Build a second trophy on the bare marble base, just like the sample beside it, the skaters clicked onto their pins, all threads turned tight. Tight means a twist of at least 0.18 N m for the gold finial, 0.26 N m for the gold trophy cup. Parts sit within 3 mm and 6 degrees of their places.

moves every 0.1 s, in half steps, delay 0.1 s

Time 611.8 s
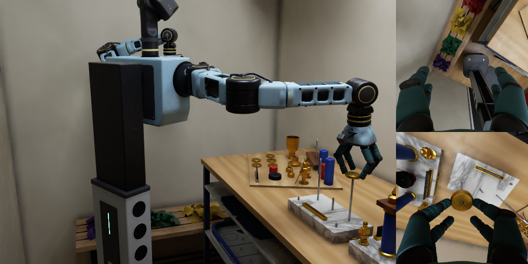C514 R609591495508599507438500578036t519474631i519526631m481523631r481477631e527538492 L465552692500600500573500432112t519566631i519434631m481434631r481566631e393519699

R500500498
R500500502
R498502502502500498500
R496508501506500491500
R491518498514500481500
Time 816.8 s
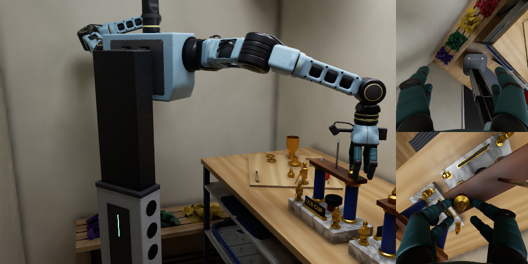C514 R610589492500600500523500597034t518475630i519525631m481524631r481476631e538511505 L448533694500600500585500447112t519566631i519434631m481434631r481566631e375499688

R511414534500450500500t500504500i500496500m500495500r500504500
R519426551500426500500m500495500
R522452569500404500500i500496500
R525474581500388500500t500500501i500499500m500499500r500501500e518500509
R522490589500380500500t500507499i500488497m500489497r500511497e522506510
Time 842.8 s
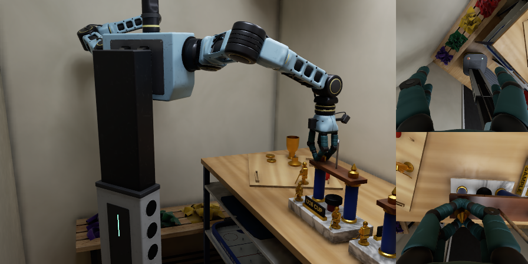C514 R594591528500600500513500401000t520497630i519504630m481504630r481499630e530504503 L448533694500600500585500447112t519566631i519434631m481434631r481566631e375499688

R498498498500652500500
R498498498500652500500e500500500
R498498498500652500500
R498498498500652500500e502494502
R498498498500652500500
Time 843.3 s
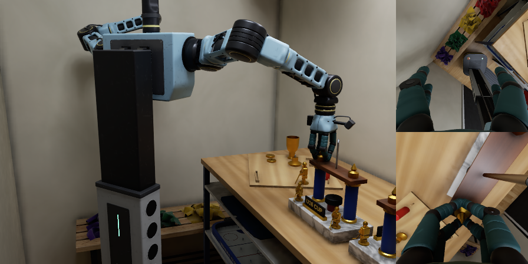C514 R595591528500600500418500443000t520497630i519504630m481504630r481499630e530503503 L448533694500600500585500447112t519566631i519434631m481434631r481566631e375499688

R498498498500652500500e502494502
R498498498500652500500
R496498499500654500500e502496502
R496498499500654500500
R496498499500652500500e505494503
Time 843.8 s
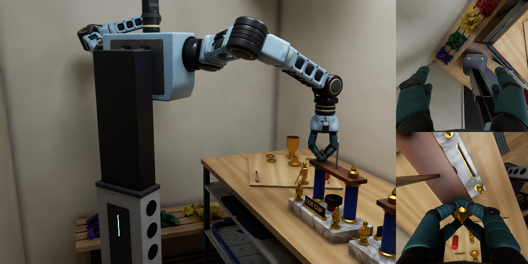C514 R595591528500600500411500546000t520496630i519504630m481504630r481499630e531502504 L448533694500600500585500447112t519566631i519434631m481434631r481566631e375499688

R496498499500652500500
R496498499500652500500e500492502
R496498499500652500500
R496498499500652500500e502496502
R496498499500648500500
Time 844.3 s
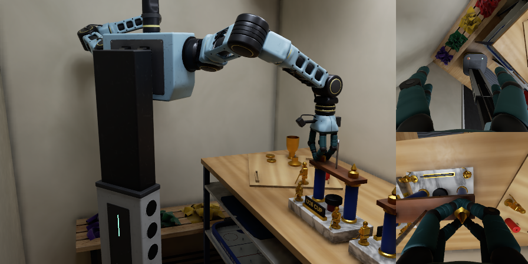C514 R595591528500600500500500600000t520497630i519503630m481505630r481499630e531500504 L448533694500600500585500447112t519566631i519434631m481434631r481566631e375499688

R496498499502628500500
R496498501502600500500i500481488
R498498500500562500500t499507496i500488493m500486492r500511493e502498502
Rt499496499i500501498m500500498r500497499
R498498500500510500500t499489501i500511501m500510500r500487501
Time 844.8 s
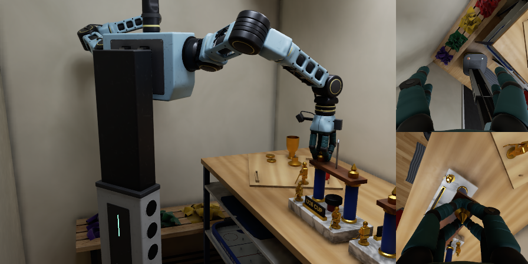C514 R595591528500600500569500573000t520497630i519503630m481505630r481499630e532499505 L448533694500600500585500447112t519566631i519434631m481434631r481566631e375499688

Rt499487502i500513502m500512501r500485502
Rt499488502i500514502m500513502r500484502
Rt500495501i500510501m500507501r500489501
Rt500499500i500503500m500502500r500497500
R498500498500496500500t500502500i500499500m500499500r500501500
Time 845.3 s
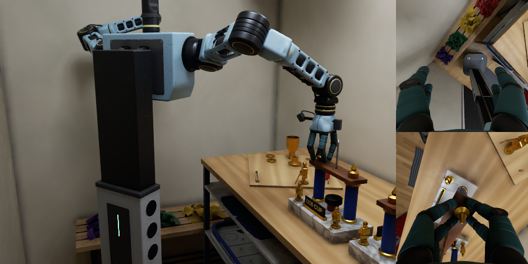C514 R594591528500600500570500571019t518483631i519518631m481517631r481482631e532499505 L448533694500600500585500447112t519566631i519434631m481434631r481566631e375499688

R498500498500476500500r500503500
R498500498500450500500
R498498498500410500500e495506497
R498498500500380500500
R498498500500360500500e495514495
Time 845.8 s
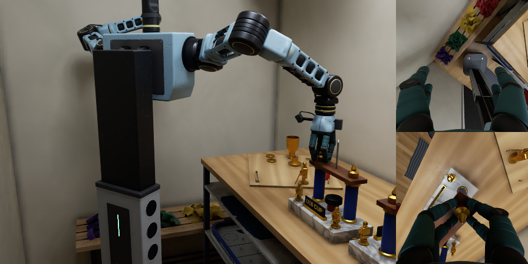C514 R594591528500600500552500586015t518485631i519516631m481516631r481484631e532499505 L448533694500600500585500447112t519566631i519434631m481434631r481566631e375499688

R498498498500352500500
R498500498500348500500e495514495
R498500498500348498500
R498500500500348498500
R498498500500348500500e495508497
